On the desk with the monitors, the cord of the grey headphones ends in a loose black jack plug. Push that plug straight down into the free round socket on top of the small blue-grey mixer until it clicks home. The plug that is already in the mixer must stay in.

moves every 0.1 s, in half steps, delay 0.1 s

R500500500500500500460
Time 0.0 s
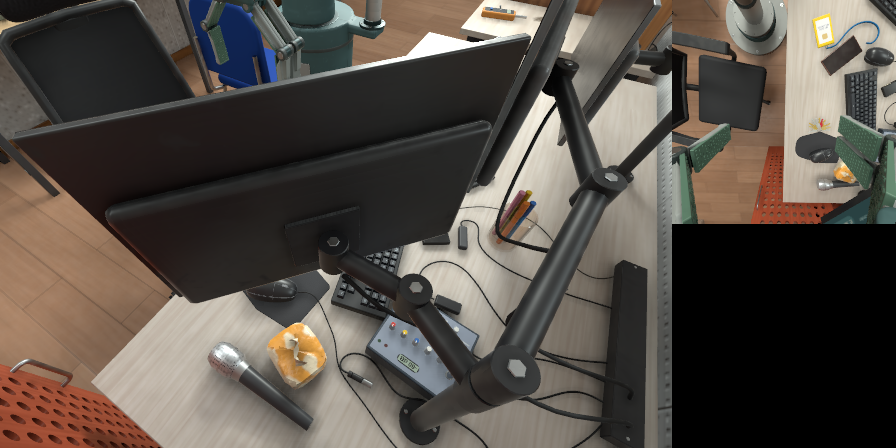C553 R457587412500600500586500449164e472427544

R506512485497504497460
R518530462490510492460
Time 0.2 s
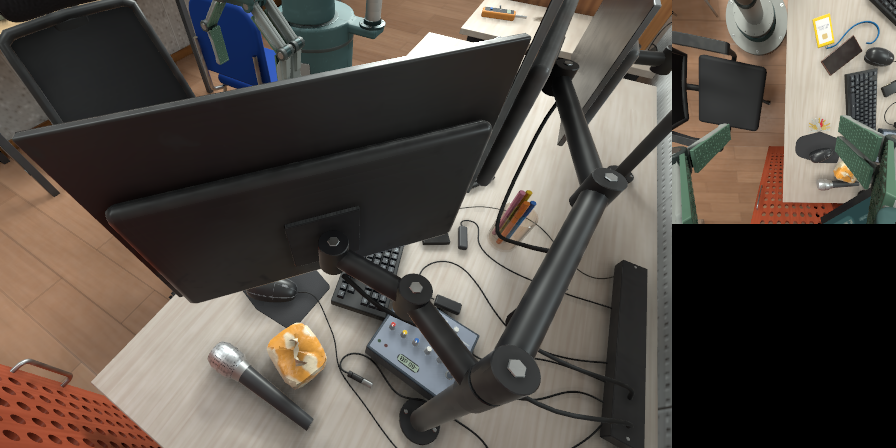C553 R458587411500600500586500449164e472427544

R528546438486516488500
R535554426481518484460
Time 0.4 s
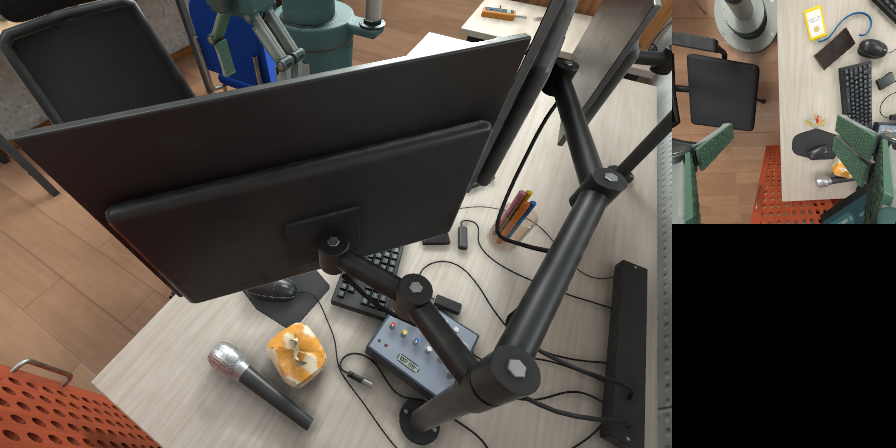C553 R460591406504600496583494445149e471428540

R537562416478522480460
R542566407475526477460
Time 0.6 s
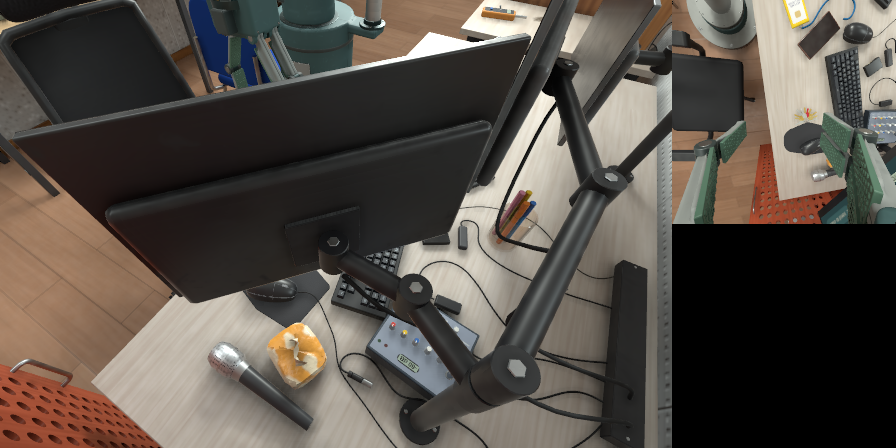C553 R464598397509599488578485439124e471429533

R545568402476528473460
R545568400477528471460
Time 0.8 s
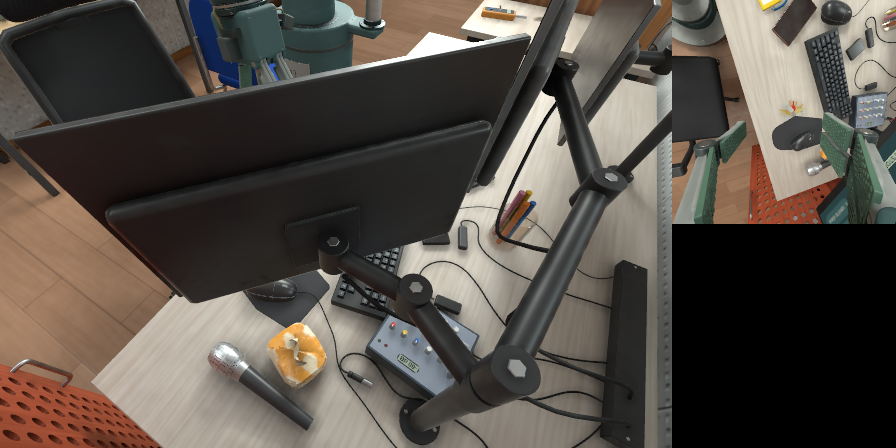C553 R469606387516596479569473433122e470432523

R544566397476528469460
R544566397477530467460
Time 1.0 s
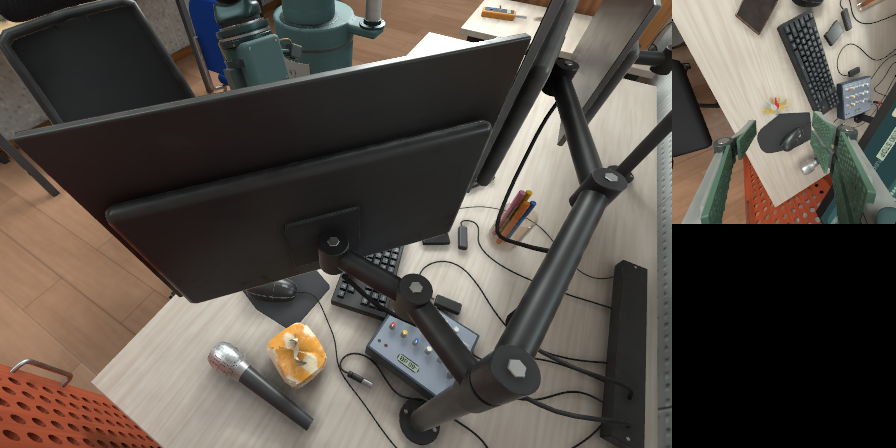C553 R474614375523592469558461429085e469436512

R542564396479530466460
R544562399482530465460
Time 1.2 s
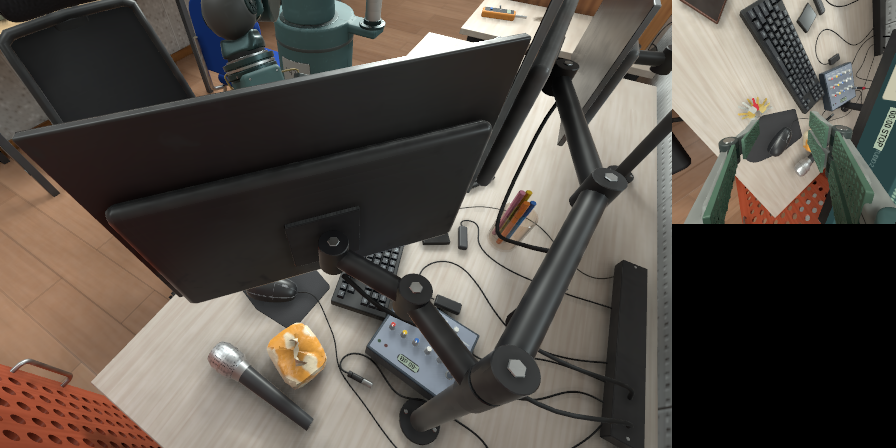C553 R479621364530586459544449426079e467442500

R541560400485530463460
R539558404485528462479
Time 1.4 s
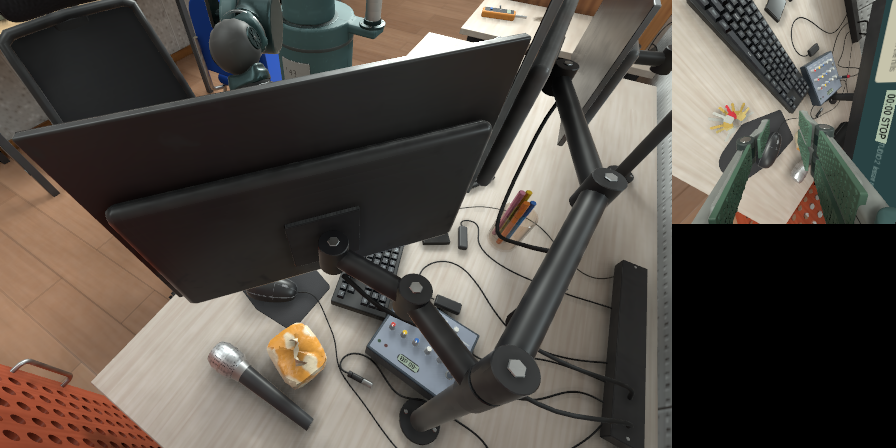C553 R484628353536579450528440425039e466449488

R539556404485528462500
R539554404488526461500
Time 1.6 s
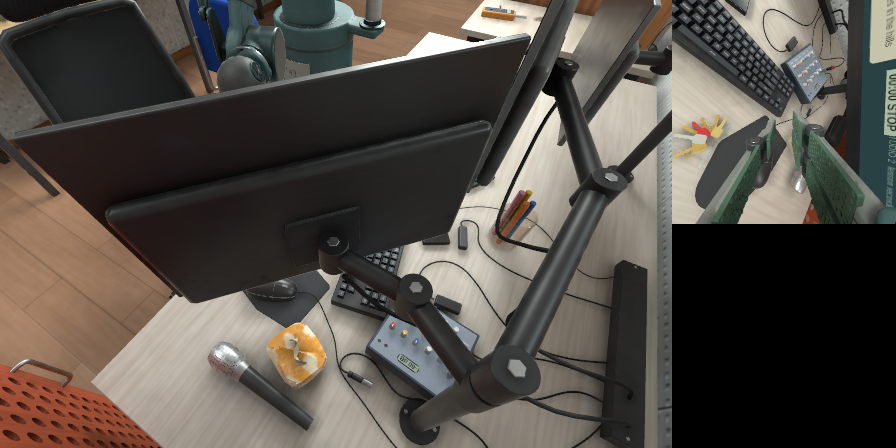C553 R488635342541570442510433426028e466457476

R538552403491526459500
R532548405491526458500
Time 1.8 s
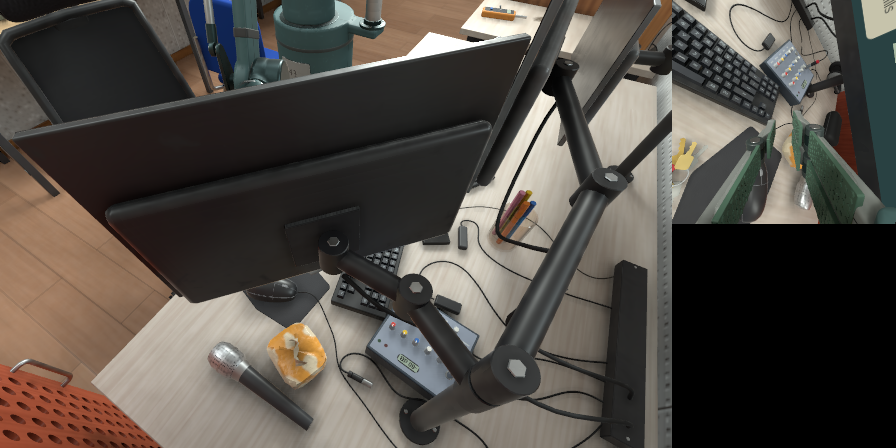C553 R493641331545562435492430429028e466467465

R533544408493524458500
R529538413494520461500
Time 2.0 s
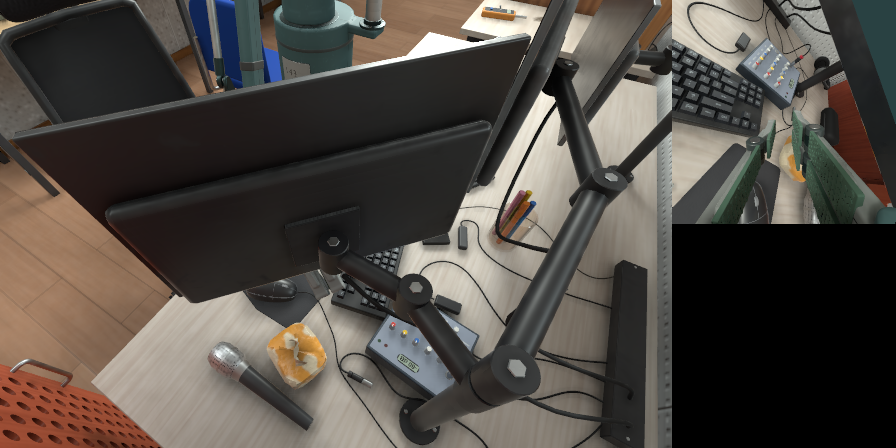C553 R497646321547552429474431432028e466478455

R528530421495518464500
R522522429498516469500
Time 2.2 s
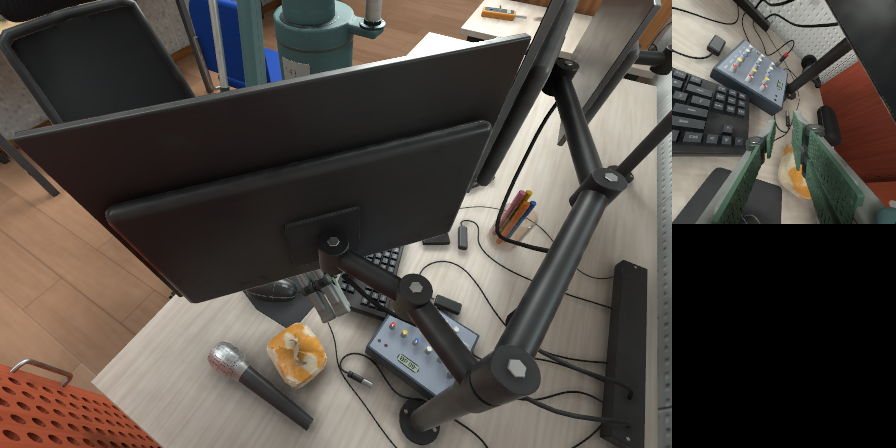C553 R500650311549544425460435435028e467488447

R519520438498512473500
R512514449498510478500
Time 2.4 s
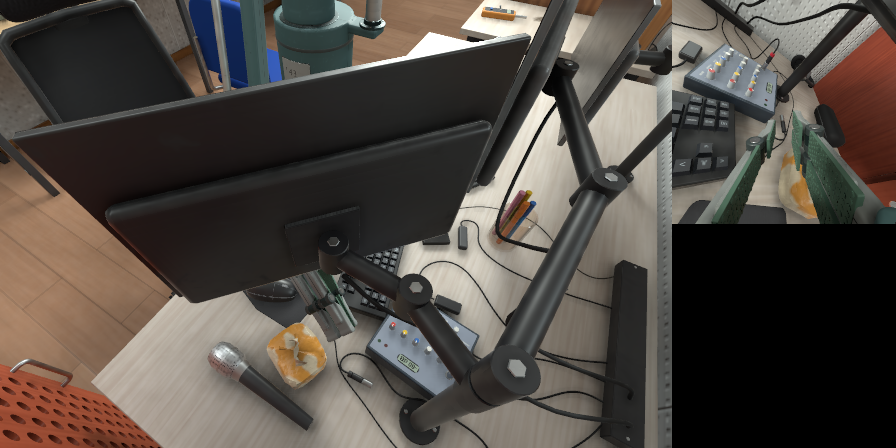C553 R503652304550539422449440438028e468495442

R510512459499508482500
R507504477497506490500
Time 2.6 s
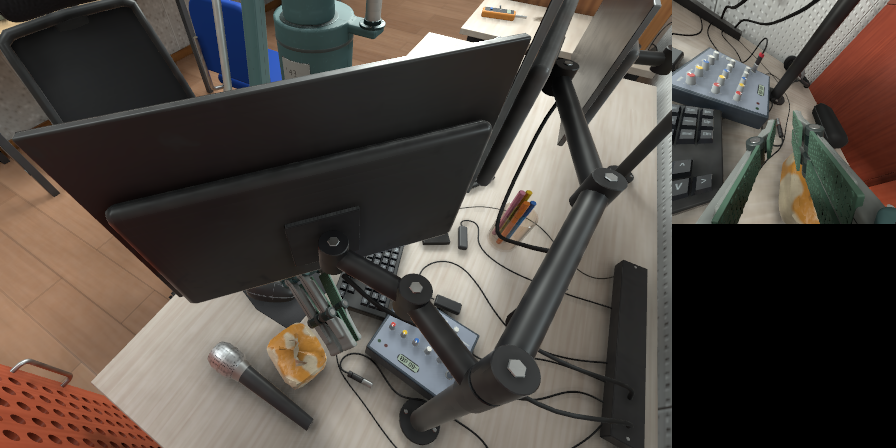C553 R504654298550534421443445440028e469501438

R503502493
hold
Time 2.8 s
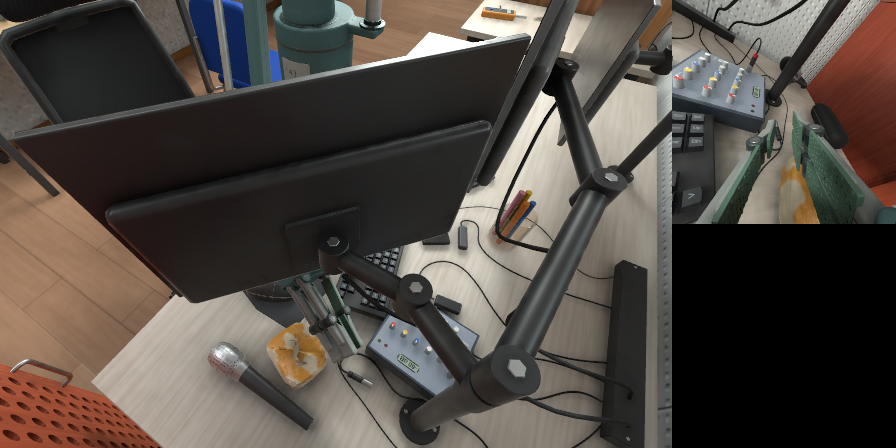C553 R505654296550533420440446441028e470504437

hold
R508514486504500502495
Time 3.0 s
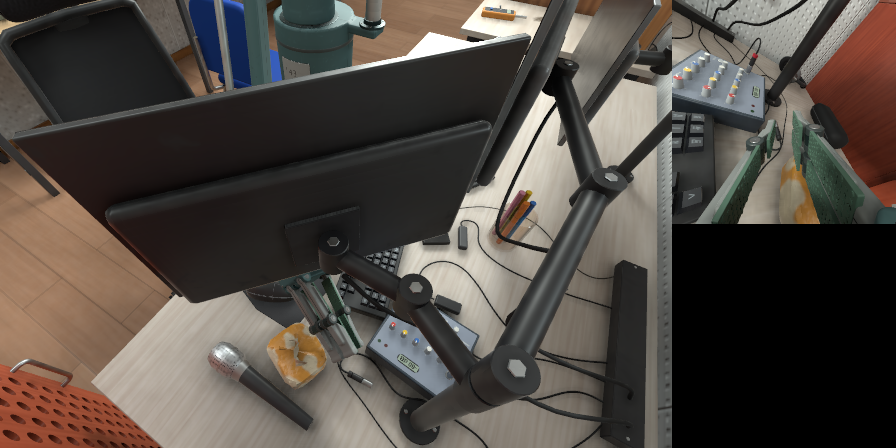C553 R505654297550532419440446441028e470504437

R514528471507500505500
R515528467510500506500
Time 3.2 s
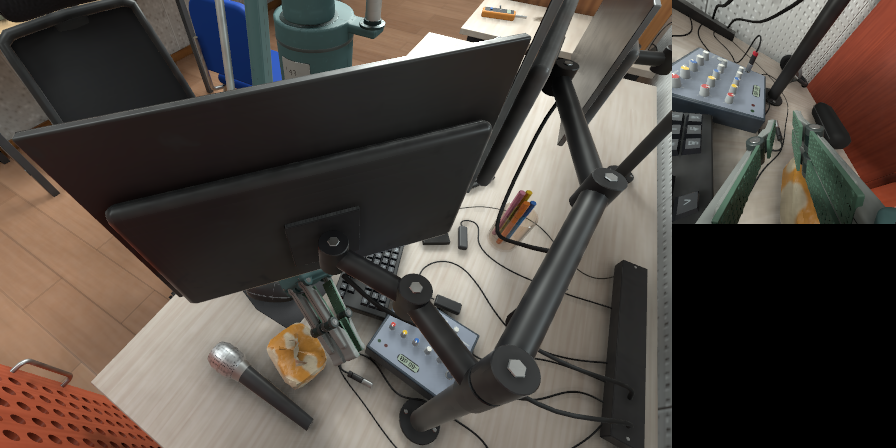C553 R506657294549534420441446440028e470505436

R511518474514500508500
R508516480513502510500
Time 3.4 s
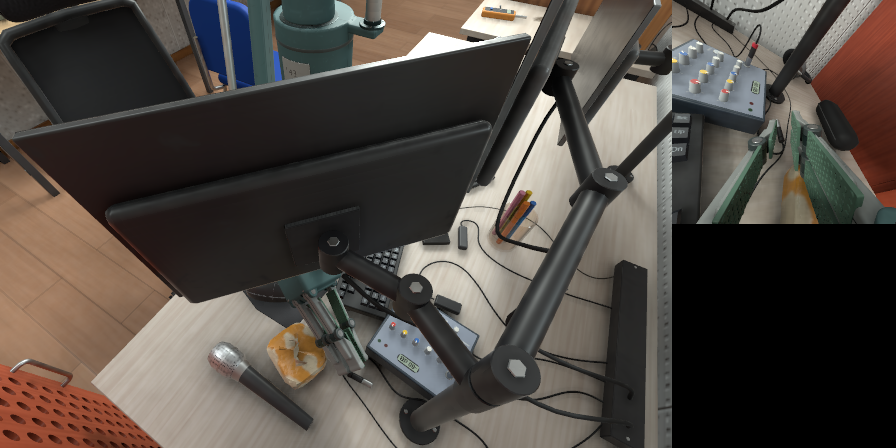C553 R507659291549539422442447438023e472507435

R508512486511502509500
R507508492508500506500
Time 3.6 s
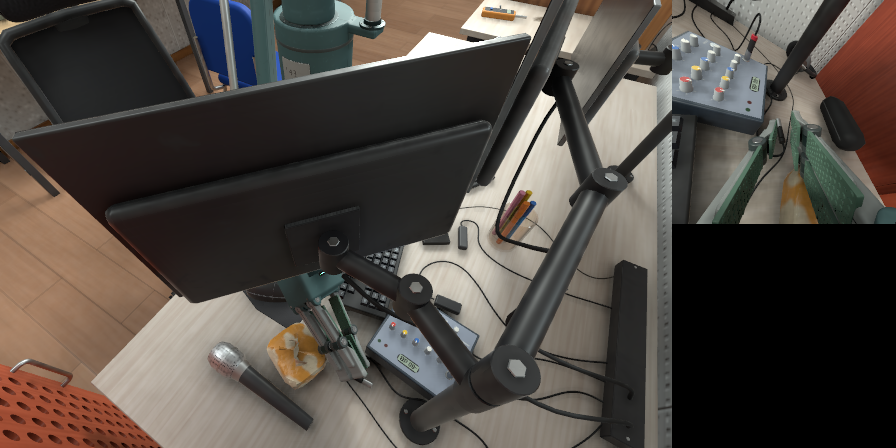C553 R508661289547544424444448435023e473507435

R508508497507500505500
hold
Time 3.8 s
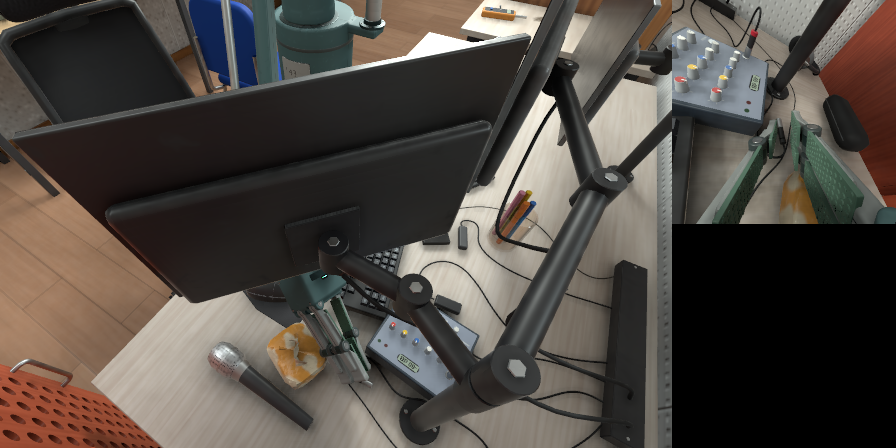C553 R509662288546547425445449434023e474506436

hold
hold
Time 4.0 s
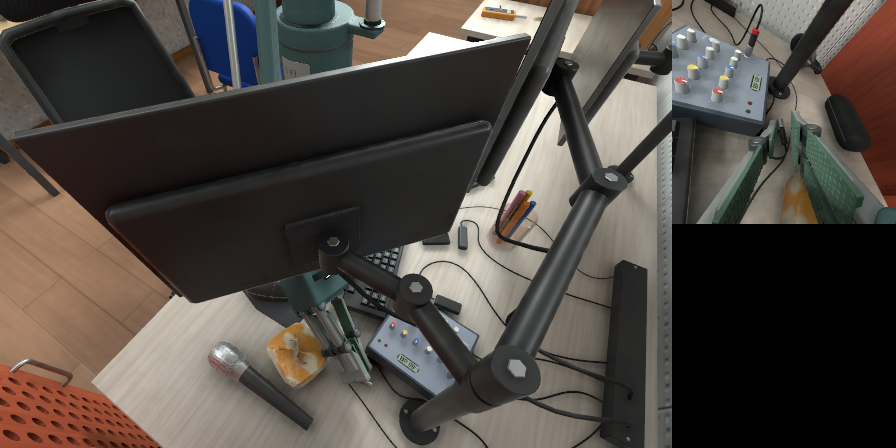C553 R509662288546548425445449433023e475506436

R501506498500500500485
R501510498
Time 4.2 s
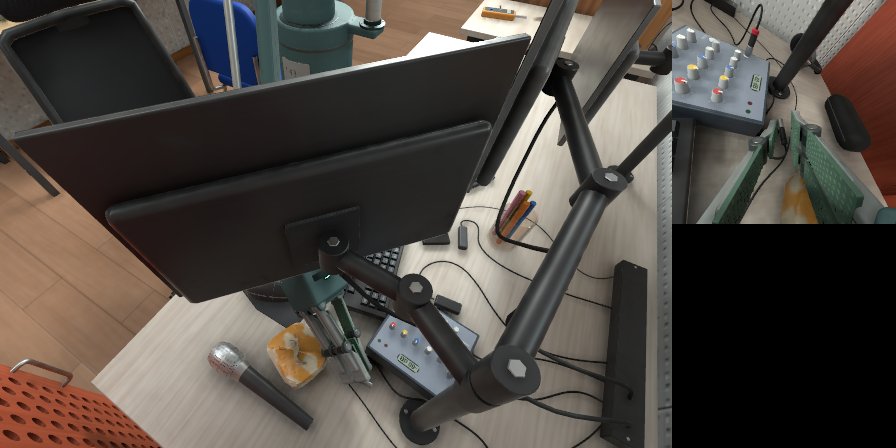C553 R509662288546548425445449433023e475506436

hold
hold
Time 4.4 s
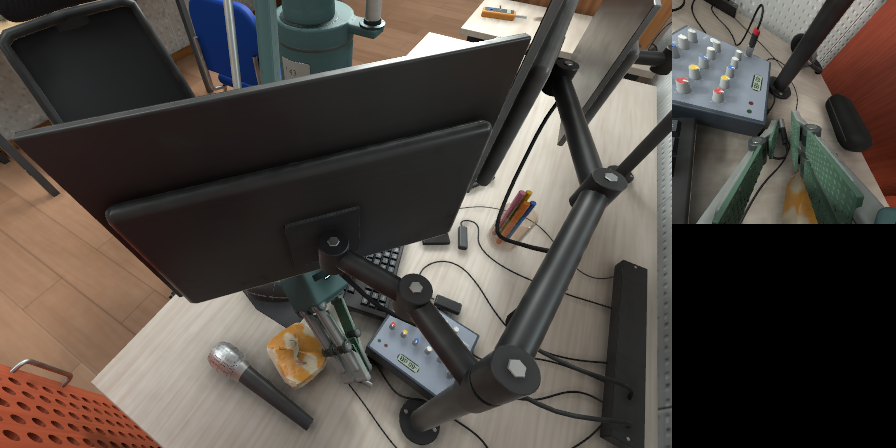C553 R510663288546548426445450433023e475506436

hold
hold
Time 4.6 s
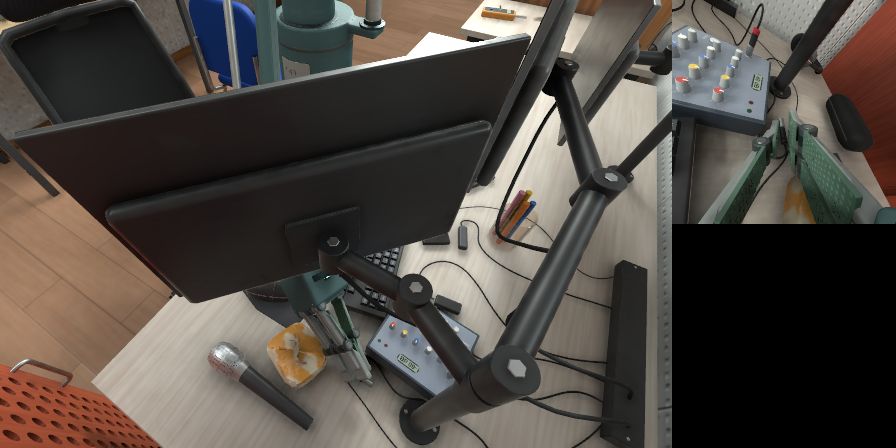C553 R509663288546548425445450433011e474506435

hold
hold
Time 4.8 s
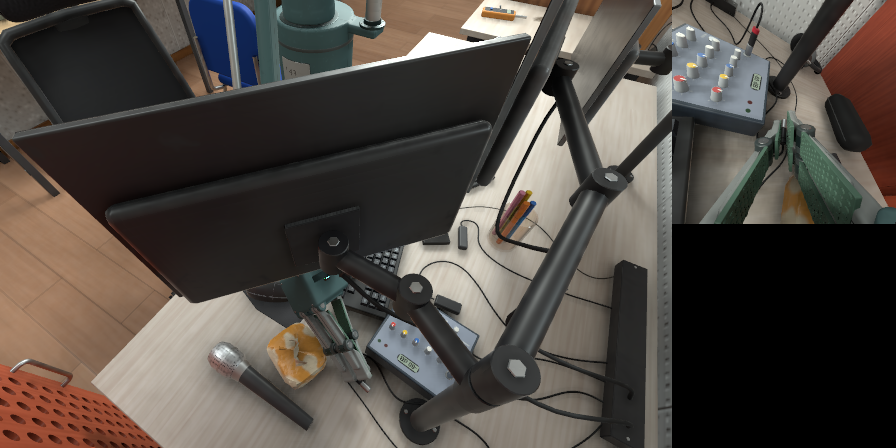C553 R509663288546548425445449434009e475506435

R496506509504508500500
R492506519506514500500
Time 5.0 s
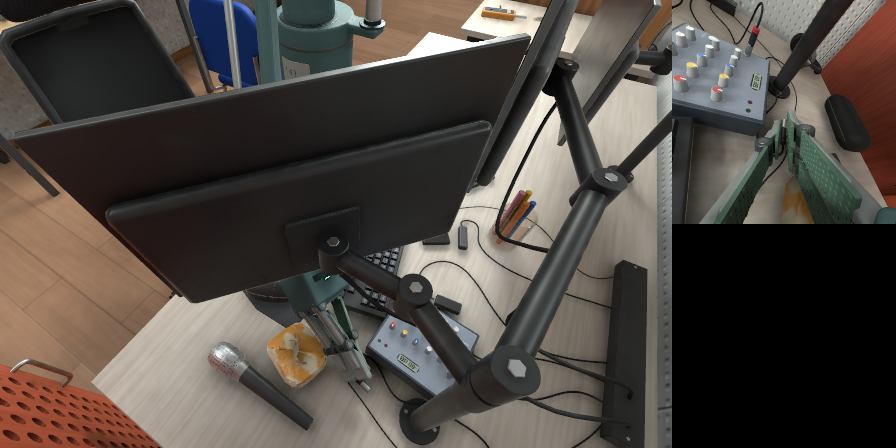C553 R509663288545548425445449434009e475506435

R487506531506520500500
R480506537506524500500
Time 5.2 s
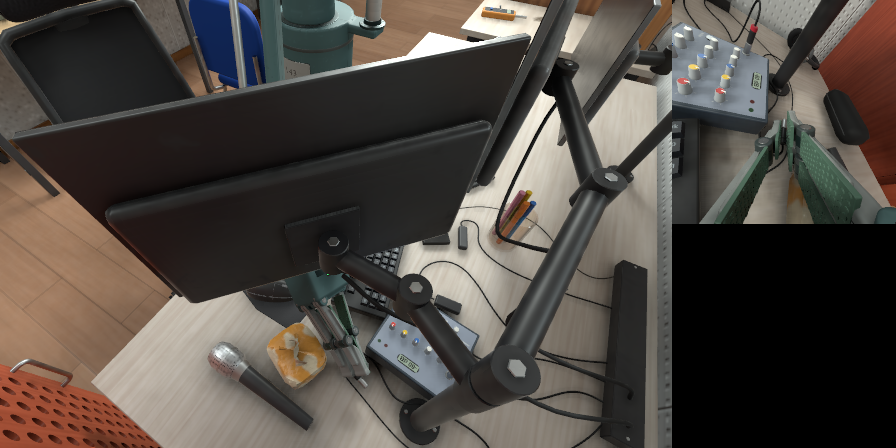C553 R508663290540549423441450437009e476504436

R476506542506528502500
R474506543506528502500
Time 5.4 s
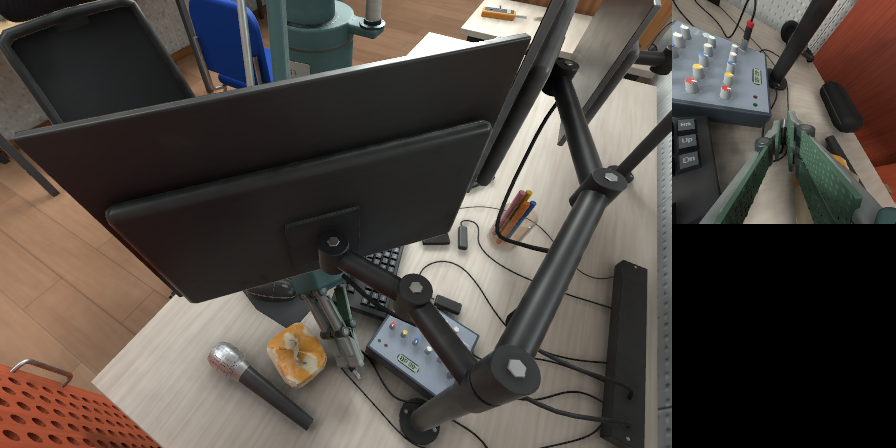C553 R506663295533550420435450442009e478502438

R471506544508528501500
R468506541510530502500
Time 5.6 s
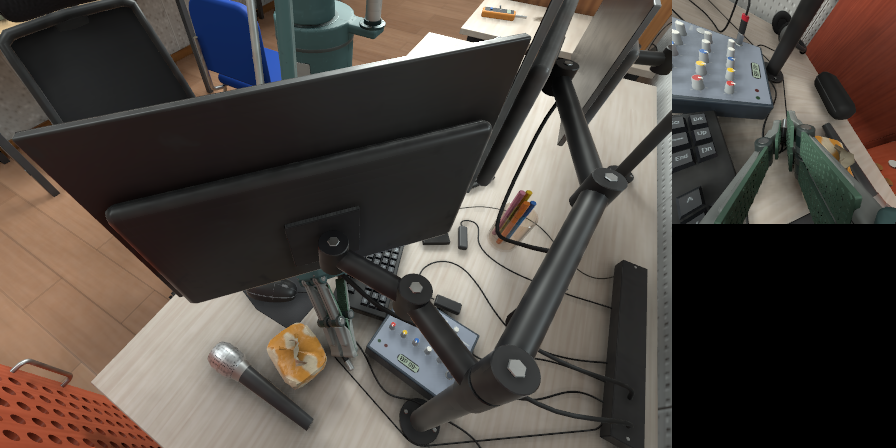C553 R504663299525551418430450449009e480499440

R467506545514530503500
R463506548518532503500
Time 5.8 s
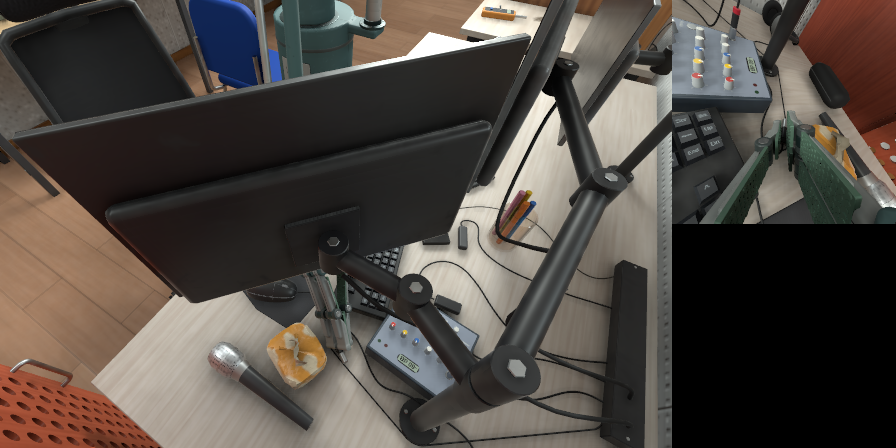C553 R502662302517552417425451454009e483496441

R460506551522532505500
R464506550522530505500
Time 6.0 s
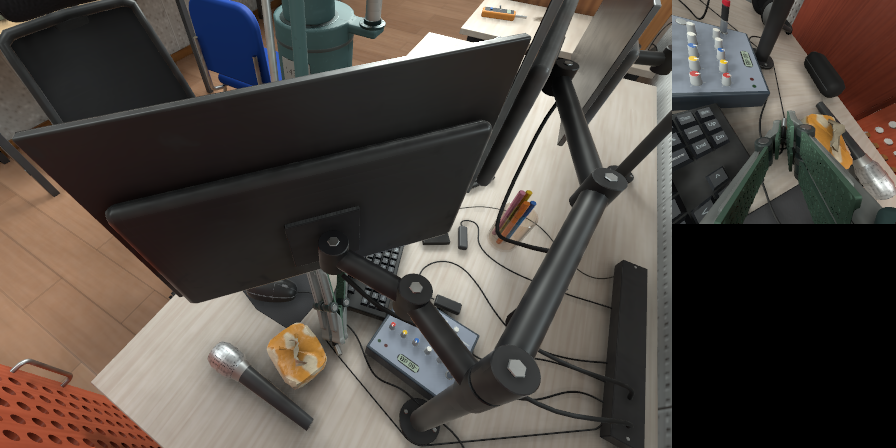C553 R499662306509556418421454459009e485494443

R472508542518526503500
R480508533514522503500
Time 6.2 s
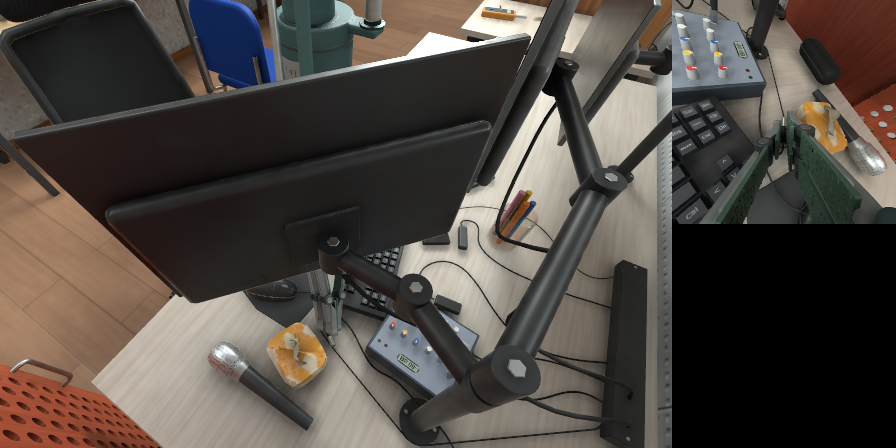C553 R497662310502560420418455464009e487490446

R485508522
hold
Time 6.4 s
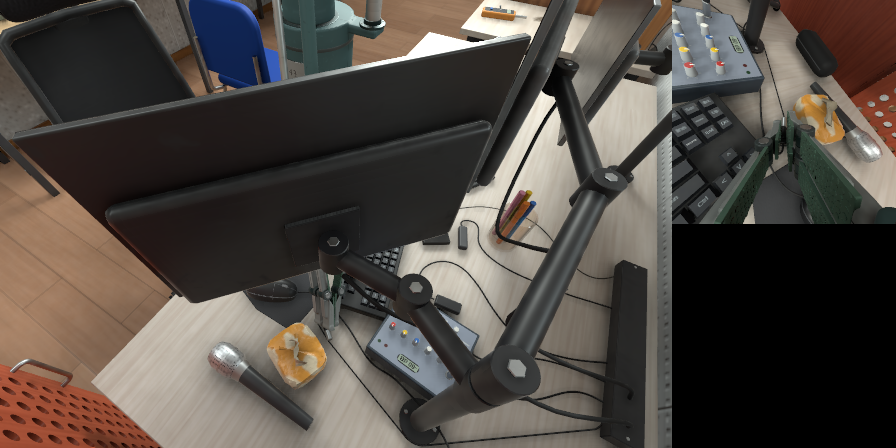C553 R496662313498562422417456467009e488488447

hold
hold
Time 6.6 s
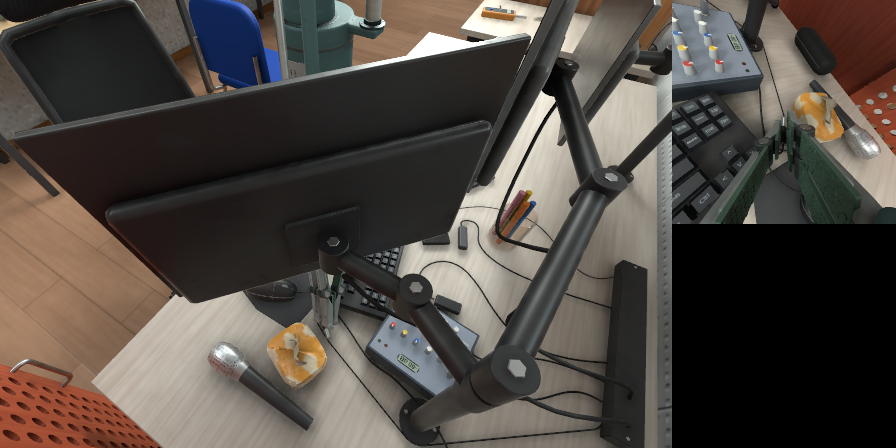C553 R495662313497563422417456467009e489488447

hold
hold
